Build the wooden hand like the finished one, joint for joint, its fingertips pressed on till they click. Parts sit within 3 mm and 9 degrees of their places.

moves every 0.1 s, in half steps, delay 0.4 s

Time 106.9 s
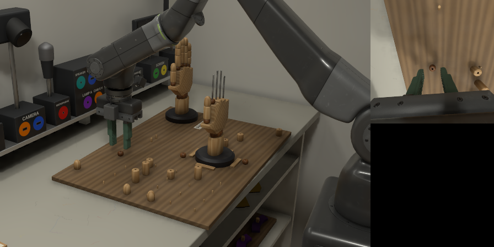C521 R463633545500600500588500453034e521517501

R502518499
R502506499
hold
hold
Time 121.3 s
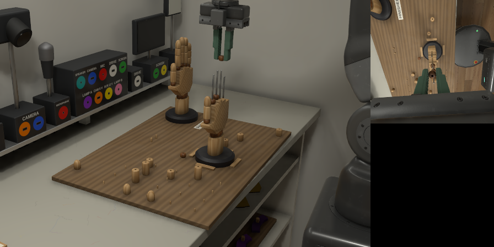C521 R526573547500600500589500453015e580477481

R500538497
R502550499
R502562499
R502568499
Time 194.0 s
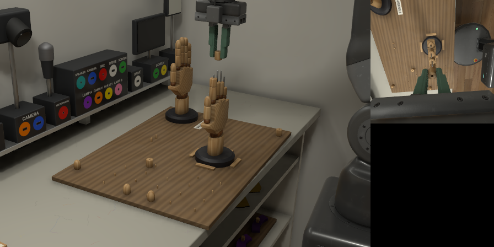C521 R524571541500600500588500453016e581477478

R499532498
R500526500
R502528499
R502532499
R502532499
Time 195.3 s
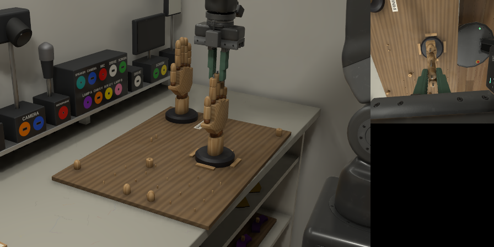C521 R524585541500600500588500453016e576478482

hold
hold
R500496497
R499482498
R503466500
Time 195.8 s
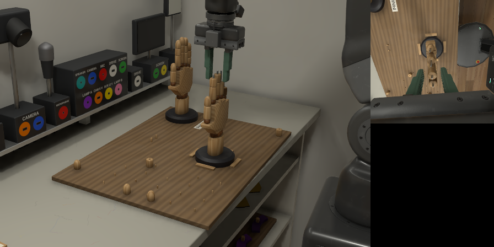C521 R524585541500600500588500453034e576478482

R512458509
R525458519
R541480534
R555508546
R563532553
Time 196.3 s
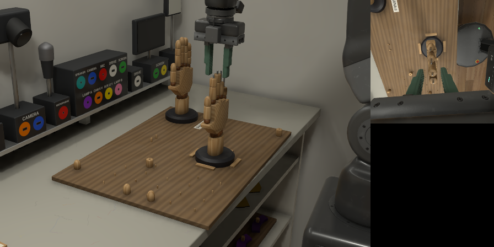C521 R524580541500600500588500453034e579477480

R565546556
R565552556
R566552553
R564552552
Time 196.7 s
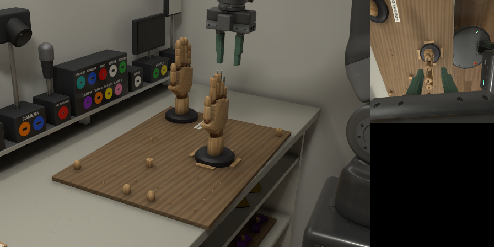C521 R534578550500600500588500453034e581477483

R563552553
R563554553
R563556553
R559560551
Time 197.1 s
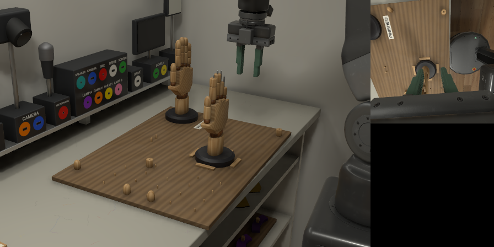C521 R548590563500600499588500453034e579480494

R555566546
R549572541
R543578533
R530580523
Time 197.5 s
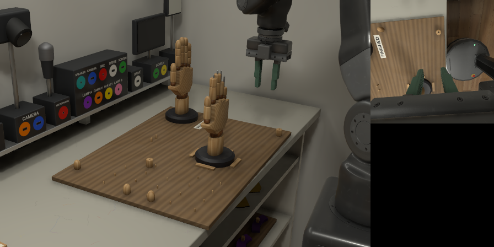C521 R562602575500600499588500453034e579485508

R519574515
R509554506
R503534500
R500516497
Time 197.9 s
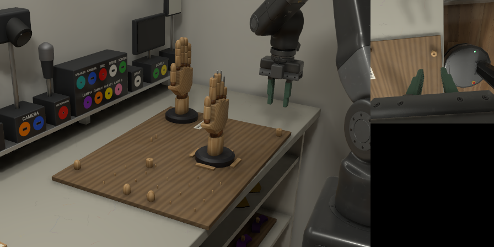C521 R572619584500600499588500453034e578494523

hold
hold
R502498499
hold
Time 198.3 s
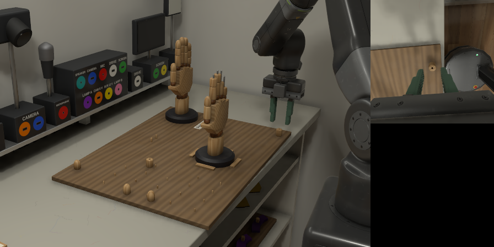C521 R574631585500600500588500453034e577498529

R500508497
R500524497
R499532498
R499530498
R500520497
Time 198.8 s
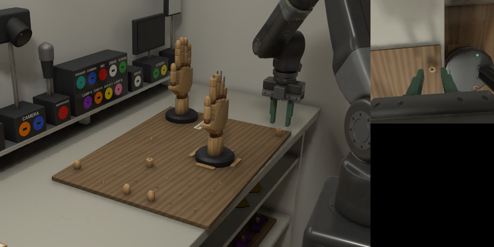C521 R574631585500600500588500453034e576499529

R502508499
R502500499
hold
hold
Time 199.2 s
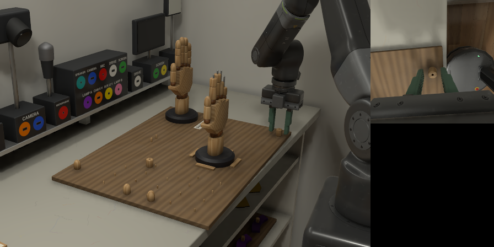C521 R574638585500600500588500453034e575502533

hold
R500498497500500500466
hold
hold
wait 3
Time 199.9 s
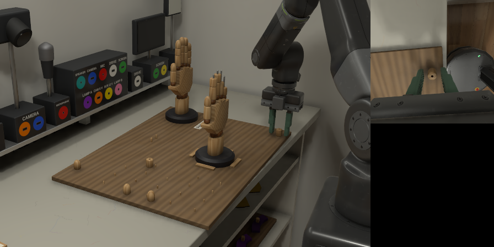C521 R574638585500600500588500453034e575502534

R499496498
R499480498
R496460495
R486436485
R473418475
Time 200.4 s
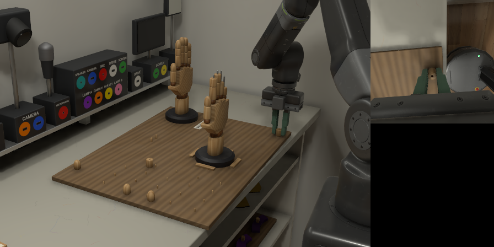C521 R574638585500600500588500453016e575502533

R459412463
R449416456
R444420452
R442422451
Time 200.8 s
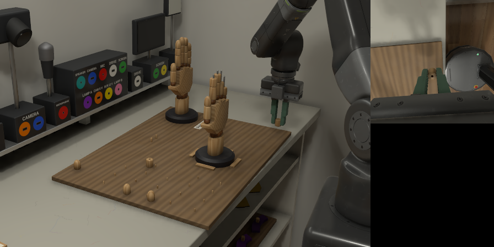C521 R571625583500600500588500453016e576495524

R441424449
R441424449
R441422449
R441422449
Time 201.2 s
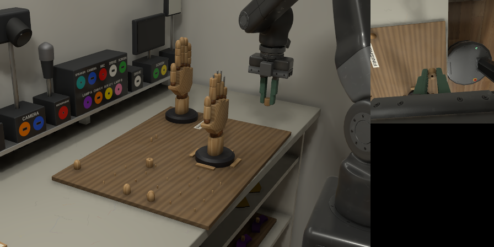C521 R559607573500600500588500453016e576485507

R441424449
R441424449
R442424451
R444430452
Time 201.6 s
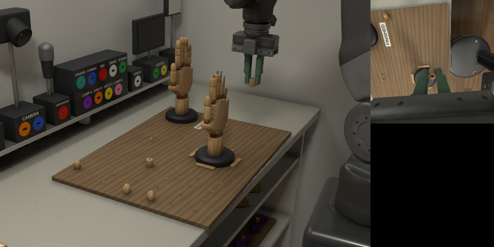C521 R545590562501600500588500453016e578480492

R450448458
R461470465
R476496478
R490516490
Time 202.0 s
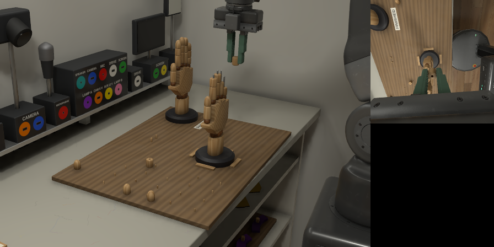C521 R532573551500600500588500453016e581477482

R498516497
hold
R502500499501500502500
hold
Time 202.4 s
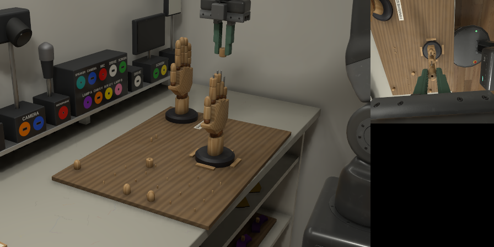C521 R526571546500600500588500453016e581477480

hold
R500514500
R500528500
R502530499
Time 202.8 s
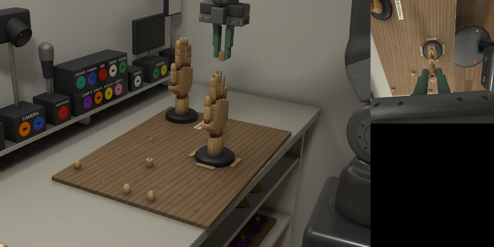C521 R526572546500600500588500453016e581477480

R502526499
R500530497
R500534497
R502532499
